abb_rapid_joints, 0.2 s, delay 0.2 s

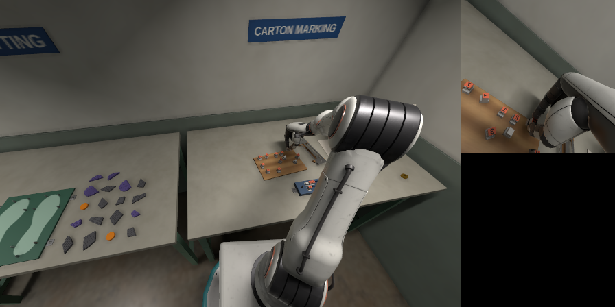R joints 29 26 102 40 38 -91, 660 -210 74, 1 0 -100, 97 23 1, 1, tips 21 49 176, 23 79 178, 9 62 97, -14 57 86, -30 57 78. Torso joints 463. Base. Camera 21 152 729, 67 -3 -74, -5 -100 0
MoveAbsJ [29.0,25.8,102.0,40.5,37.6,-90.8], vmax, fine, tool0;
g_MoveTo 0.5;
Set_thumb [21.5,48.5,176.2];
Set_index [23.0,79.0,177.6];
Set_middle [8.9,61.7,96.6];
Set_ring [-13.9,57.4,86.2];
Set_little [-29.8,57.2,77.9];
Set_torso [463.2];
Set_base [0.0,0.0,0.0];

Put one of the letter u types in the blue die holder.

MoveAbsJ [29.6,14.5,114.2,33.6,22.5,-59.5], vmax, fine, tool0;
g_MoveTo 0.0;
Set_thumb [22.3,57.4,173.8];
Set_index [24.2,70.6,174.8];
Set_middle [9.0,61.9,90.8];
Set_ring [-13.8,58.8,80.3];
Set_little [-30.3,58.9,73.3];
